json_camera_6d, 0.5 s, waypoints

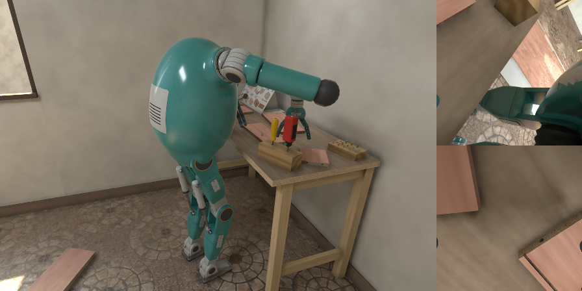R 370 -51 1325, 0 92 40, -96 -11 26, 126, tips 0 -75 145, 12 74 146, -12 74 146. L 104 -145 1423, 16 85 -50, -46 -38 -80, 126, tips 0 75 145, 12 -74 147, -12 -73 147. Base. Camera 1325, 1 -91 -41
{"right": {"position": [0.370, -0.051, 1.325], "rotation": [-0.282, 0.382, -0.880, -0.959, -0.113, 0.258], "gripper": 0.126, "thumb": [0.000, -0.075, 0.145], "index": [0.012, 0.074, 0.146], "middle": [-0.012, 0.074, 0.146]}, "left": {"position": [0.104, -0.145, 1.423], "rotation": [0.875, -0.359, -0.325, -0.455, -0.381, -0.805], "gripper": 0.126, "thumb": [0.000, 0.075, 0.145], "index": [0.012, -0.074, 0.147], "middle": [-0.012, -0.073, 0.147]}, "base": [0.000, 0.000, 0.000]}

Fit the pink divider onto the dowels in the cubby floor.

{"right": {"position": [0.441, 0.021, 1.211], "rotation": [-0.230, 0.389, -0.892, -0.973, -0.096, 0.209], "gripper": 0.126, "thumb": [0.000, -0.075, 0.145], "index": [0.012, 0.074, 0.146], "middle": [-0.012, 0.074, 0.146]}, "left": {"position": [0.104, -0.145, 1.423], "rotation": [0.876, -0.358, -0.324, -0.454, -0.382, -0.805], "gripper": 0.126, "thumb": [0.000, 0.075, 0.146], "index": [0.012, -0.073, 0.147], "middle": [-0.012, -0.073, 0.147]}, "base": [0.000, 0.000, 0.000]}
